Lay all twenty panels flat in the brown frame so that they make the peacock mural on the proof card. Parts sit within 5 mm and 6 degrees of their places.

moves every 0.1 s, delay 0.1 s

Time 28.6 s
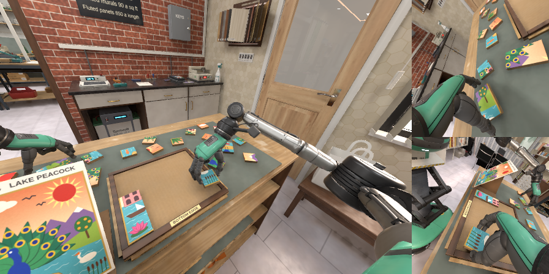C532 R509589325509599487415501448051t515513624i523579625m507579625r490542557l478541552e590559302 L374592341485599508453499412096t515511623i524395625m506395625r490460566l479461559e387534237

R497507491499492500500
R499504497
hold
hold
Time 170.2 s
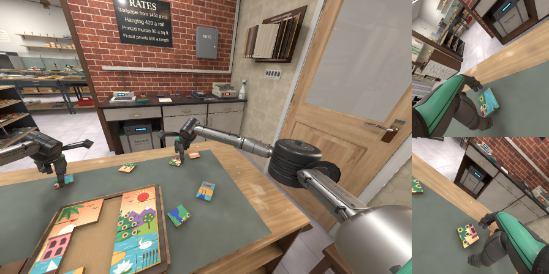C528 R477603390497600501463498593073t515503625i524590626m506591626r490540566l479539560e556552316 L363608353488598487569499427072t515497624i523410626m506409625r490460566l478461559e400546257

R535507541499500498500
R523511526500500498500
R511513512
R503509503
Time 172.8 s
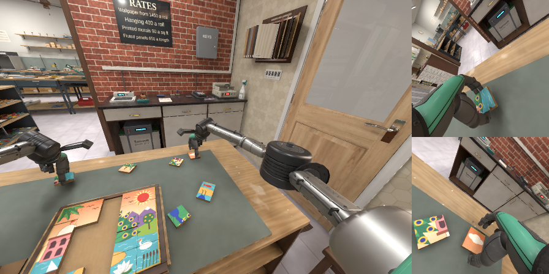C528 R490608405500600500464500593073t515503625i524590626m506591626r490540566l479539560e551554315 L369605351488599490560500420052t515485624i523417626m506419626r490460563l479461557e394543252

L556497477499535499500m500508499r500500497l500500498e478491465
L558499477499536499500e483496470
L557500474499536499500e486499472
L554499471500537499500i500501500m500506499r500499498l500499498e488500473
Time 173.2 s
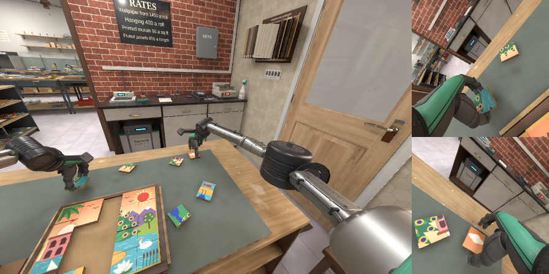C528 R490608405500600500464500593073t515503625i524590626m506591626r490540566l479539560e551554315 L394602341483599498509500400052t515486624i523418626m506420626r490460560l479461554e384539235

L548499464500537499500e488502470
L542500457499537499500e489501468
L535500451499537499500r499499499l500499499
L530499448500536499500
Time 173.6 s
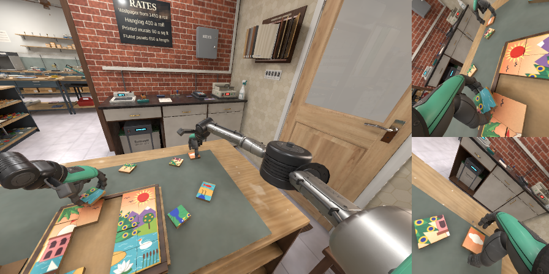C528 R490608405500600500464500593073t515503625i524590626m506591626r490540566l479539560e551554316 L413603325484598507457499410052t515486624i524418626m506420626r490459558l479460552e379540222

L528500445500536499500
L527500445499536499500r500499499l500499500
L525501450499533499500
L521503457499528499500
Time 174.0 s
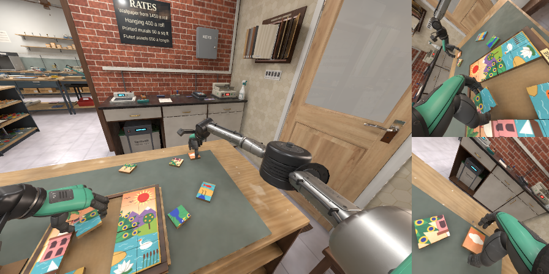C528 R490608405500600500464500593073t515503625i524590626m506591626r490540566l479539560e551554316 L425603303489598514418499442052t515486624i524418626m506420626r490458557l478459552e377543207

L514506471499519499500
L508508484499511499500
L503506493
hold
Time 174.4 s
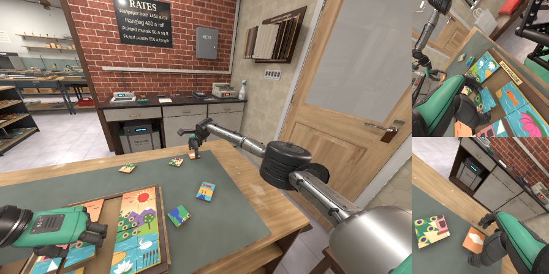C528 R490608405500600500464500593073t515503625i524590626m506591626r490540566l479539560e551554316 L430605293493598516407499464052t515486624i524418626m506420626r490458557l478458552e377545203

hold
L500500500
L500500500500501500500
L499501502497504498500
L499503503494506496500
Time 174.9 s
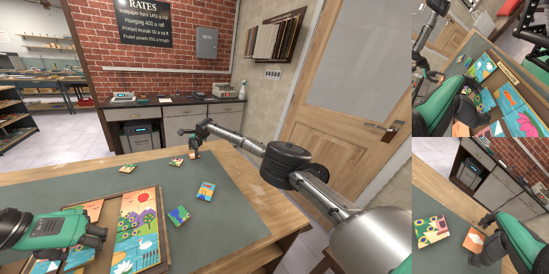C528 R490608405500600500464500593073t515503625i524590626m506591626r490540566l479539560e551554316 L430606292493599516407500464052t515486624i524418626m506420626r490458557l478458552e377545203

L499506503495505496500
L500508501e500499506
L501507499
L501505498
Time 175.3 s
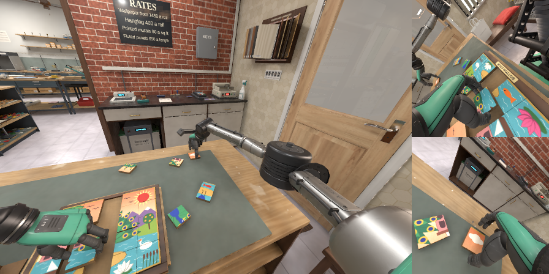C528 R490608405500600500464500593073t515503625i524590626m506591626r490540566l479539560e551554315 L430609293499600510404502471052t515486624i524418626m506420626r490458557l478458552e377545208

L501503498
L500502498
hold
hold
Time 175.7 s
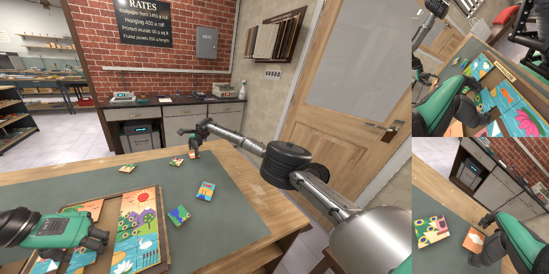C528 R490608405500600500464500593073t515503625i524590626m506591626r490540566l479539560e551554316 L430610292499599510404502470052t515486624i524418626m506420626r490458557l478458552e377545207

Rt500502500i500498500m500497500 L500501499t499494500m500505499
Rt500501500i500500499m500499500 L501502499t500498500i500501500m500502500
Rt500506500i500498500m500497500r500500498l500501498 L501501499499500502500t500501500i500499500m500499500
Rt500503500i500498500m500498500r500499500l500501500 L501500499498499504500t501501500i500498500m500498500
Rt500503500r500500499 L502498499497496508500t501502500i500497500m500498500
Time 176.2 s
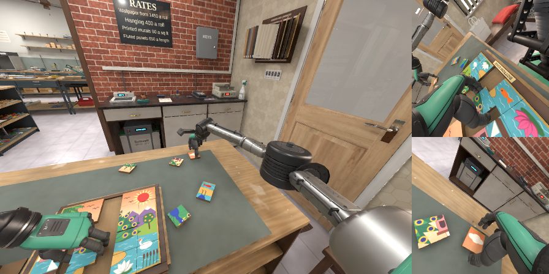C528 R490608405500600500464500593068t515506625i524589625m506589626r490540565l479539559e551554316 L430610292497600509405500470054t514487624i523417626m506419626r490458557l478458552e377545208

Ri500498500r500500501l500500501 L503496498496494511500t500502500i500497500m500498500
Rt500503500m500498500 L500496497497495510500t500506500i500493500m500494500r500501501l500501501
R500500500t500499500m500499500 L496497497498497507500i501492500m500495500r500500503
R500505500500499500500t500499500 L490499495r500501504l501503504
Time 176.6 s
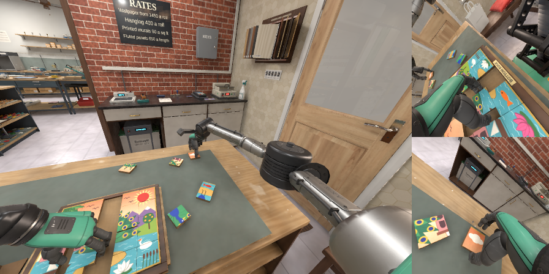C528 R490608405500600500464500593063t515508625i524587625m506587626r490540566l478539560e551554316 L430608291484599504408486464062t515491624i523413626m506414626r490458557l478459552e377543210

R500510500 L486500493l501503504
R500511500500499499500 L487500494t500501500r500501506l501501505
R499508500 L492500496r500501505
L496500498i500502500l500499503
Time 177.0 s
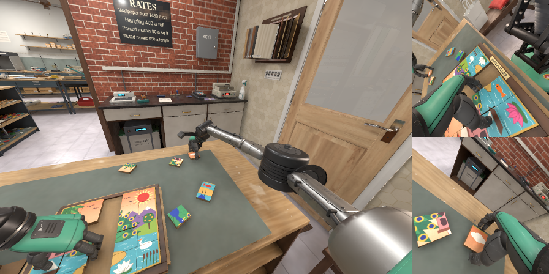C528 R490612405501600500462501593065t515507625i524587625m506586626r490540566l478539560e550555315 L425608289482598504408485464069t515493624i524407625m506412626r490459563l479461557e377543206

R500502500 Li500503500r500500502l500500502
hold
Li500502500m500501499
Rt500502500i500497500m500497500 Li500502500
Rt500507500i500492500m500491500 L502499501m500502499
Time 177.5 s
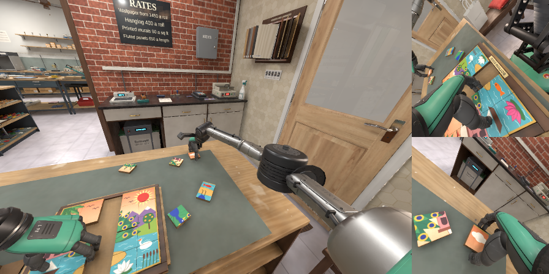C528 R490613406501600500462501593065t515507625i524587625m506587625r490540566l478539560e549556315 L424608288482598504408485464068t515494624i524410625m506412625r490460566l478461559e377543206

R500499499t500511500i500489500m500488500 L503497502
Rt500501500i500499500m500499500 L502491503500499500500m500501500
R501498500t500504500i500499500m500500499r500500499l501500499 L497486506500498500500i500501500
R501493500t500507499i500499500m500499499r500500497l501500497 L488483518500494499500
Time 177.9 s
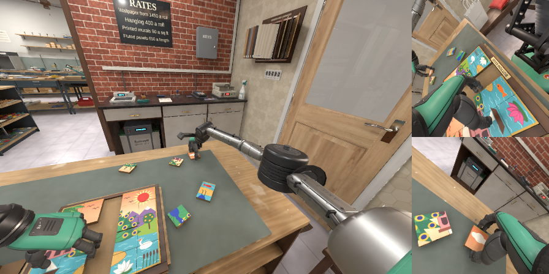C528 R490613405501600500462501593054t515511625i524581625m506581626r490540566l479539559e550556315 L425605290482598503409485462066t515494624i524411625m506413625r490460566l478461559e377543207

R498486497i500497500 L478483532499490497500i500501500e501492517
R489480487t500507499i500495499m500495499r500500497 L470484544499486496500i500501500
R480479475i500494499m500494499r500500497l500500498 L463485550500484496500
R471483462t501507499l500500498 L457486547501482496500
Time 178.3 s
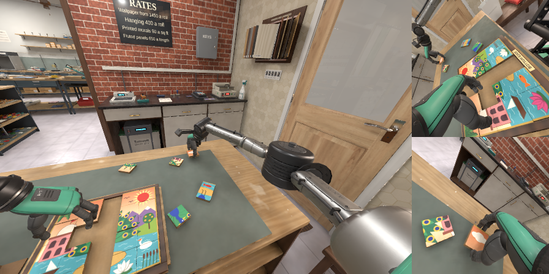C528 R487606402501600500462500593052t515513624i524580625m506580625r490540563l479540557e552554315 L415599304486599500415488449066t515494624i524412625m506413625r490460566l478461559e377540213

R464490452499501500500m500496500r500500497l500500498e508494500 L451486539501481496500
R460495448t501509500r500500497l501501498e501495500 L444486527501481496500
R460497448e494498500 L438486517502482496500e501497504
R460499448i499496500r500501498l500501498e489500500 L435489508503482496500e501498500
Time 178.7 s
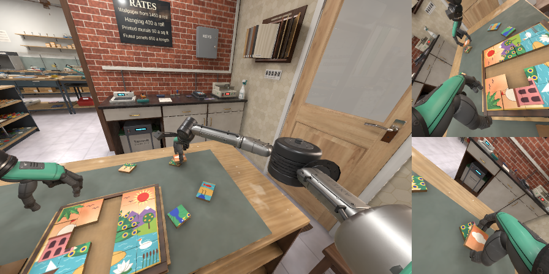C528 R472603382501600500463500593051t515513624i524579625m506579625r490540559l479540554e555551316 L394592319494600497431494428066t515494624i524413625m506413625r490460566l478461559e379540221

R460500448e484500499 L437493502502483497500
R460500448e480501498 L448504499502486498500
R460499448r499501499l500501499e474500498 L462514499501490498500
R460500448e471502496 L480519499501495499500
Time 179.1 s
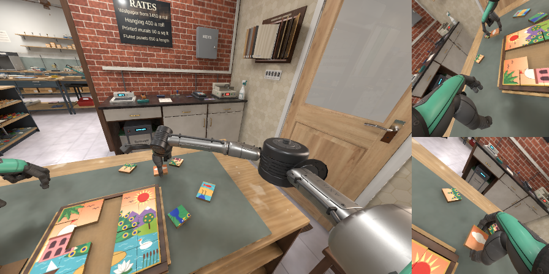C528 R453603357501600500463500593051t515513625i523579625m506580626r490541558l478541552e546552316 L369593321500600500450500413066t515494624i524413625m506413625r490460566l478461559e379541222

R461500448e468501495 L493517500
R461500448r500502499e465501492 L499509500
R462501448e463501490
R464502453e464502488
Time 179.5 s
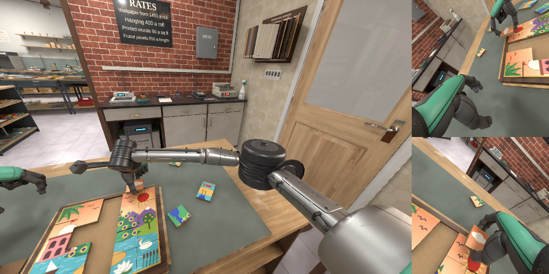C528 R438603338501600500463501593051t515513625i523579625m506580626r490542557l478542552e536553314 L367598321500600500451500413066t515494624i524413625m506413625r490460566l478461559e379543223

R470504461500501500500e469503488
R480506474e479504490
R490508486e489504494
R497505495
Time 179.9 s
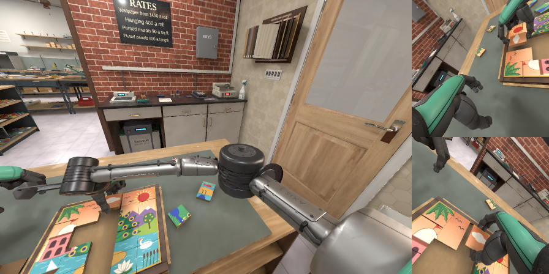C528 R428605324501600500464501593051t515513625i523579625m506580626r490543556l478542552e523554309 L367598321500600500451500413066t515494624i524413625m506413625r490460566l478461559e379543222

hold
hold
hold
R500502501500499501500
R501504502
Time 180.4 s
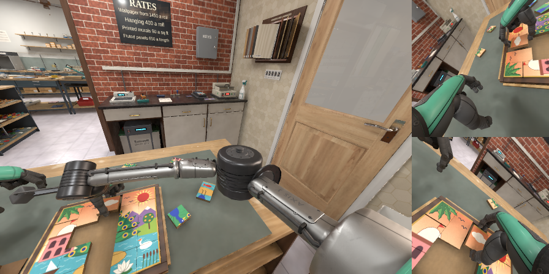C528 R427606323501600500464500593051t515513625i523579625m506580626r490543556l478542552e522554308 L367598321500600500451500413066t515494624i524413625m506413625r490460566l478461559e379542222

R502507502
R501508501
R500509500
R500507499
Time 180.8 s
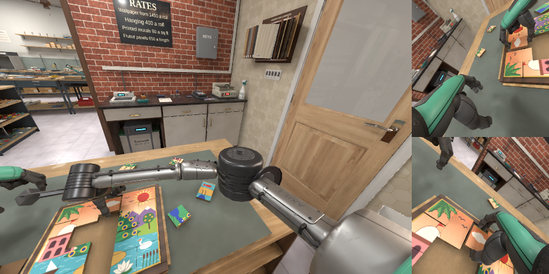C528 R427609324500600500463500593051t515513625i523579625m506580626r490543556l478542552e522556308 L367598321500600500451500413066t515494624i524413625m506413625r490460566l478461559e379542222

R500504499
R500501500
hold
hold
Rt500504500i500498500m500498500
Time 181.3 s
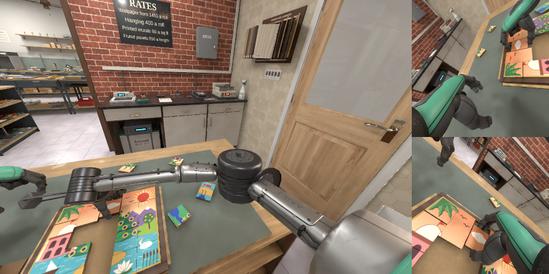C528 R427611324500600500463500593052t515512625i524580625m506580626r490543556l478542552e522557308 L367598321500600500451500413066t515494624i524413625m506413625r490460566l478461559e379542222

R501500500t500501500i500500501m500499500
R501499500501500500500t500499500i500501500m500501500
R501499500503500501500t500498500i500502500m500502500
R501497498508500503500t500498500i500502499m500503500
R501495498511500505500t500497500i500503500m500503500
R499495500510500504500t500495500i500506500m500506500r500499502l500499501
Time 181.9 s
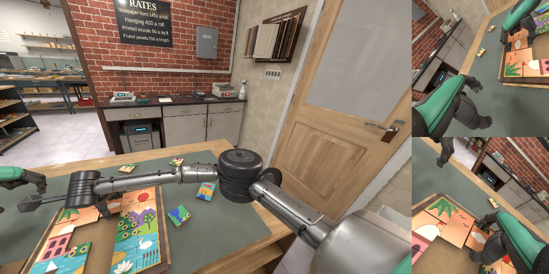C528 R427610324498600505463494593056t515511625i524582625m506582626r490543556l478542552e523556308 L367598321500600500451500413066t515494624i524413625m506413625r490460566l478461559e379542222

R498497505506500502500i500505500r500497504l501498505
R497499509503500501500r500498506l500499503
R496500511r500499504l501498503
R496500509l501498503e497496499
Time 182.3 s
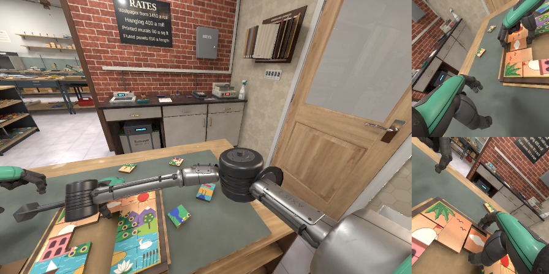C528 R426609327494599516464483592066t515506625i524587625m507587626r490540561l478540555e523556309 L367598321500600500451500413066t515494624i524413625m506413625r490460566l478461559e379542222

R497500506r500500502
Rr500500502l500500502
R500500501t500501500r500500502
Rr500500502l500501501
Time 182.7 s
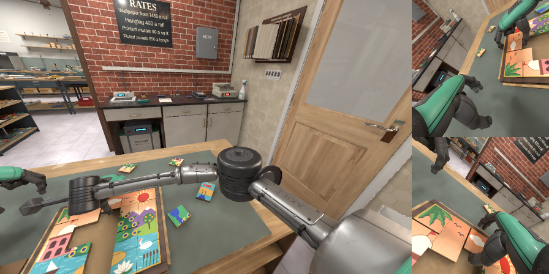C528 R425609329494599516464483592067t515505625i524587625m507587626r490540564l479538558e522555308 L367598321500600500451500413066t515494624i524413625m506413625r490460566l478461559e379543223

Rr500500502l500500501
Rt500497500i500504500m500503500
R501498498
R502496497t500497499i500503500
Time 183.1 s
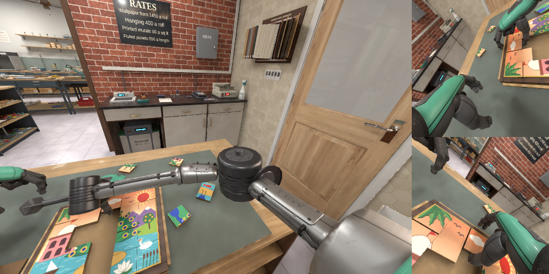C528 R425609329494599516464483592071t515504625i524590625m507589626r490540566l478539559e522555308 L367598321500600500451500413066t515494624i524413625m506413625r490460566l478461559e379543223

R502492498
R504488504500502500500m500501500
R512487517499505499500
R522489531497509499500t500500501
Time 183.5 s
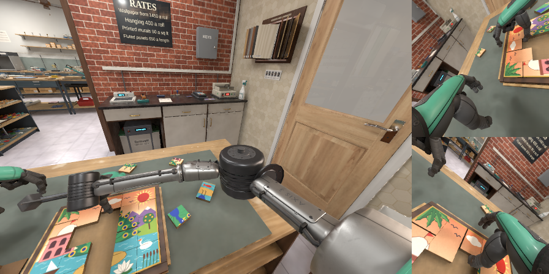C528 R427606330494599516466483592073t515502624i524591625m507590626r490540566l478539559e523554309 L367598321500600500451500413066t515494624i524413625m506413625r490460566l478461559e379543223

R530493544496513499500
R534496550496515499500e517495507
R536498552496515499500t500501500e516495506
R536499552496515499500e514497505
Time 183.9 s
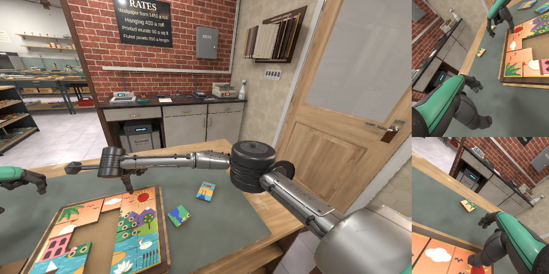C528 R442603351499599510486490599073t515502625i524591625m507591626r490540566l478539559e531552312 L367598321500600500451500413066t515494624i524413625m506413625r490460566l478461559e379543222

R536500552496516500500e509498504
R536500552496516500500
R536500552496515500500
R536502551496515500500
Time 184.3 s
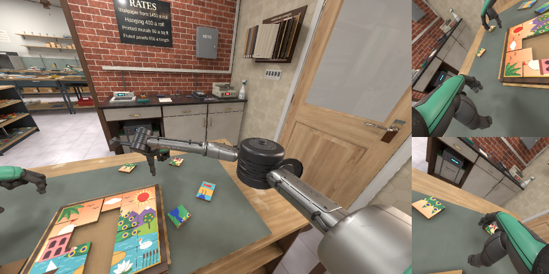C528 R457603373500600503509497600073t515503625i524591625m507591626r490540566l478539559e534552313 L367597321500600500451500413066t515494624i524413625m506413625r490460566l478461559e379542222

R532505546497514500500
R526508538498511500500
R516511523499507501500 L500500500
R507511509
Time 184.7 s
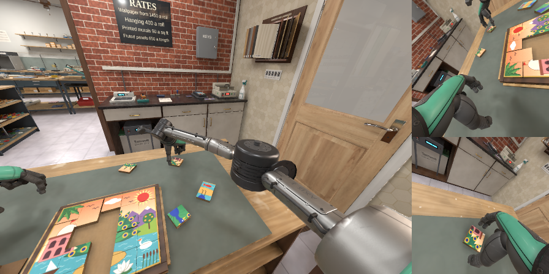C528 R468606389500600499525501597073t515503625i524591625m507591626r490540566l478539559e530552312 L367598321500600500451500413066t515494624i524413625m506413625r490460566l478461559e379542222

R502508502501501500500
hold
hold
hold
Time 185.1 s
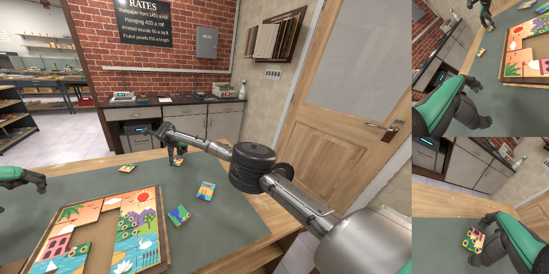C528 R469608390500600499526501596073t515503625i524591625m507591626r490540566l478539559e530553312 L367598321500600500451500413066t515494624i524413625m506413625r490460566l478461559e379542222

hold
R500505500t500502500i500497500m500497500
R500510500500499499500i500498500m500499500
R500510500t500507500i500496500m500497499r500500498l501501499
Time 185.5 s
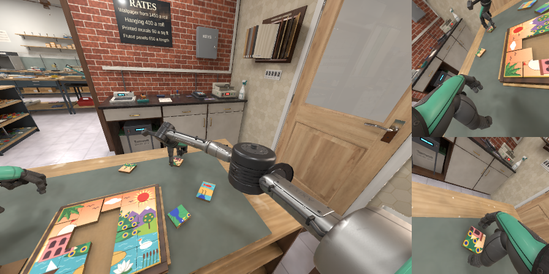C528 R469610390500600500526500597071t515504625i524589625m507590626r490540566l478539559e529554312 L367598321500600500451500413066t515494624i524413625m506413625r490460566l478461559e379542222

R499507500t500499500i500499500m500500499r500500501l501500500
R500504500t500504500i500497500m500497500r500500499
Rt500499500i500499500m500499500r500500501l500500501
Rt500501500
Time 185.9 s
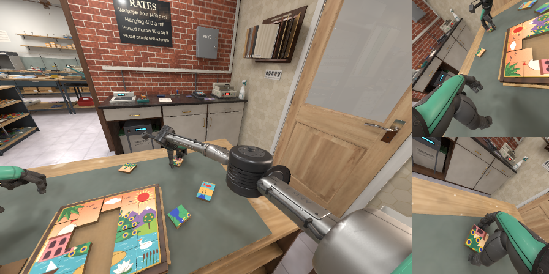C528 R469612390501600499525500597065t515507625i524587625m507588625r490540565l479539559e528555311 L367598321500600500451500413066t515494624i524413625m506413625r490460566l478461559e379542222

hold
Rt500502500i500497500m500497500
R501500500501500501500t500507500i500491500m500492500
Rt500511500i500489500m500488500
Ri500495500m500495500
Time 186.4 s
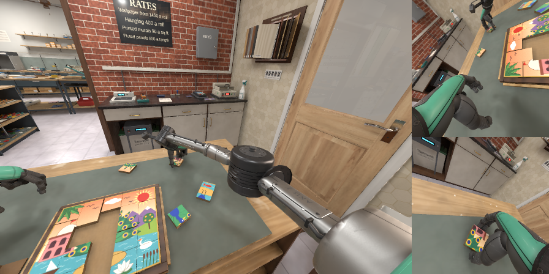C528 R469612390500600500525500597053t515512625i524580625m506580625r490540566l479539560e529556311 L367598321500600500451500413066t515494624i524413625m506413625r490460566l478461559e379542222

R500498499t500499500i500499500m500501500
R500492499t500504500i500498500m500499500r500500499l500500499
R498485497500498500500t501507499i499496499m500496499r500500497l500500497e505490503
R493479487500490500500l501500497
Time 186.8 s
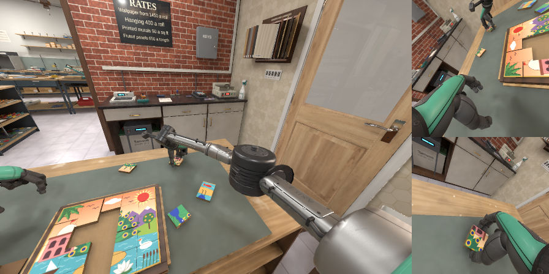C528 R469609389500600500524500597052t515512625i524579625m507580625r490540565l479539559e531554312 L367598321500600500451500413066t515494624i524413625m506413625r490460566l478461559e379542222

R486478473500480500500t501508499i500495499m500496499r500500497
R480483460500471500500i500495500r500500497l501501498
R475490451499464500500l500500498
R473496447499461500500r500500497l500500498e526501504
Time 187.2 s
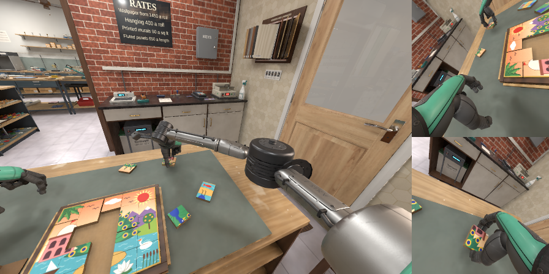C528 R461603374500600500486500599051t515512624i524579625m507579625r490540561l479540555e543552315 L367598321500600500451500413066t515494624i524413625m506413625r490460566l478461559e379543223

R471499446499460500500r500500497l500500498e519501502
R471500446499460500500e511501501
R471499446499460501500r500501498l500501498
R472499447500460501500
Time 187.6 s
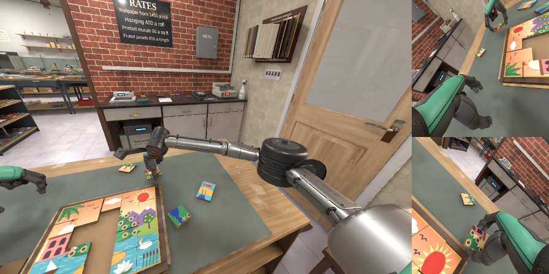C528 R449602351501600500434500575051t515512624i524579625m507579625r490540559l479540553e549552316 L367597321500600500451500413066t515494624i524413625m506413625r490460566l478461559e379542222

R472500447500460501500
R471500446499461500500r499501499l500501499
R471500446499461500500
R471500446500460501500e477504496
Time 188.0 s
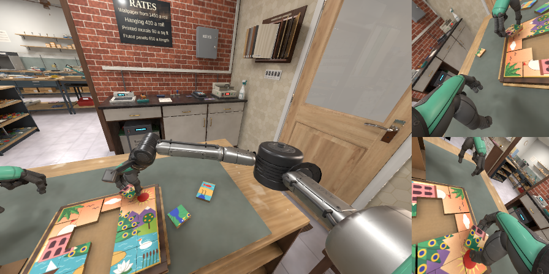C528 R437603329501600500404501527051t515512624i524579625m507579625r490541557l478541552e544555315 L367598321500600500451500413066t515494624i524413625m506413625r490460566l478461559e379542222

R472500447500461501500r500501499
R474501451499464500500
R477504457499468500500
R484507471500479501500
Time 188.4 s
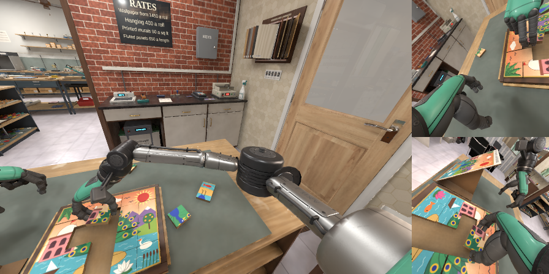C528 R426604308501600500403501474051t515512624i524579625m507579625r490542557l478541552e532558312 L367598321500600500451500413066t515494624i524413625m506413625r490460566l478461559e379543223

R492508485500489501500
R498506494
hold
R501500500500500500500
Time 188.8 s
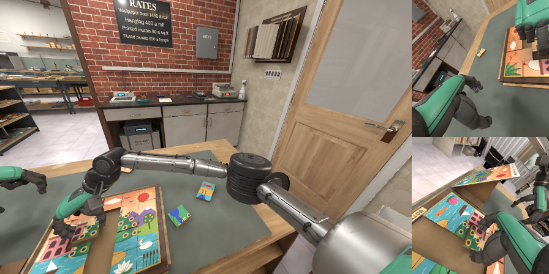C528 R424606304500600500407500465051t515512624i524579625m507579625r490542557l478541552e529560310 L367598321500600500451500413066t515494624i524413625m506413625r490460566l478461559e379543223

hold
hold
R500506501
R501512501501499499500
R501512500
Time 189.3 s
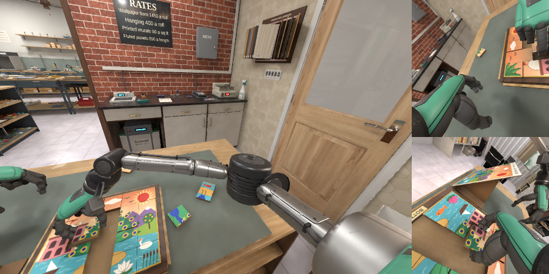C528 R424608305501600500407501464051t515512624i524579625m507579625r490542557l478541552e529560310 L367598321500600500451500413066t515494624i524413625m506413625r490460566l478461559e379543223

R500508500
R500505500
hold
hold
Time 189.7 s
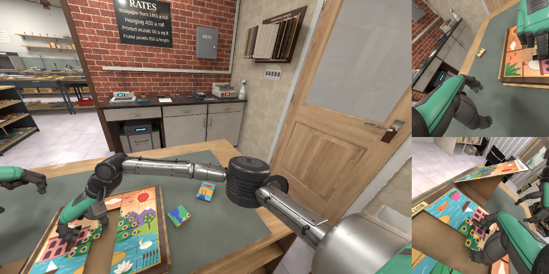C528 R424611305501600501407501463051t515512624i524579625m507579625r490542557l478541552e528562310 L367598321500600500451500413066t515494624i524413625m506413625r490460566l478461559e379543223

hold
R500501499t500506500i500497500m500498500
R501500498500500500500t500502500i500499500m500499500
R501500498499500501500t500499500i500501500m500501500
R501499499498500503500t500499500i500502500m500502500
